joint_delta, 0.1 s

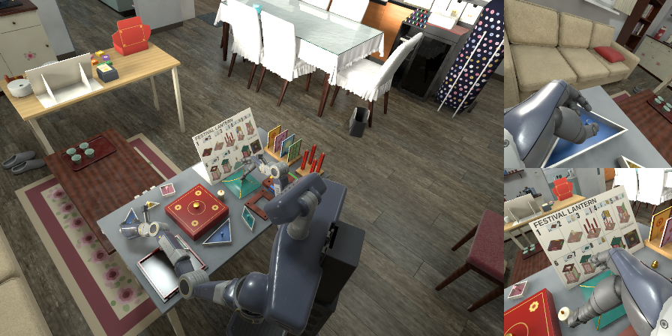R joints 62 18 -12 131 28 -92 51, 419 -405 206, 69 33 -64, 43 -90 -1, 96, tips 15 -12 123, 21 106 124, 4 106 125, -13 107 122, -28 104 102. L joints -7 58 -38 31 -19 -36 127, 804 31 59, 65 -50 -57, -61 -79 0, 13, tips 15 -27 125, 16 -67 126, 7 -43 74, -10 -41 66, -22 -39 60. Torso joints 534. Base. Camera -6 542 1315, 25 -64 -73, -91 -42 5

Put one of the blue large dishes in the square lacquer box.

Rt500500500 L494497498482483514522499t500497500i500503500m500500500r500500499l500500500 B500500500
